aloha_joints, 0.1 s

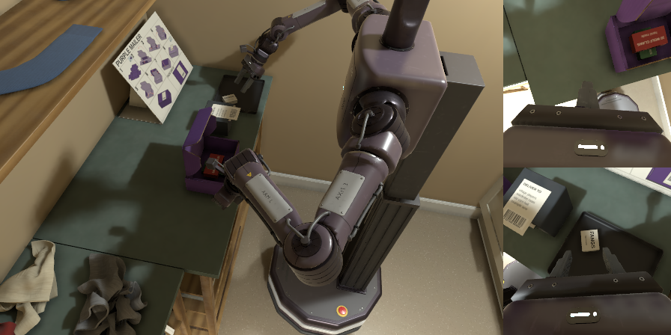R joints 71 80 -104 85 -26 16 65, 515 -437 883, 46 33 -82, 57 -82 -1, 59. L joints 53 68 -75 124 -55 -33 110, 436 205 925, 39 -15 -91, -35 -94 0, 0. Torso joints 803. Base. Camera 247 834 1823, 10 -65 -75, -98 -20 4
[0.929, 1.194, -1.313, 2.159, -0.961, -0.569, 1.915, 0.00, 1.244, 1.392, -1.821, 1.492, -0.454, 0.273, 1.137, 0.54, 0.803, 0.000, 0.000, 0.000]

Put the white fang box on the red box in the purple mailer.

[0.928, 1.197, -1.314, 2.161, -0.958, -0.569, 1.913, 0.00, 1.244, 1.376, -1.852, 1.438, -0.406, 0.328, 1.117, 0.54, 0.803, 0.000, 0.000, 0.000]
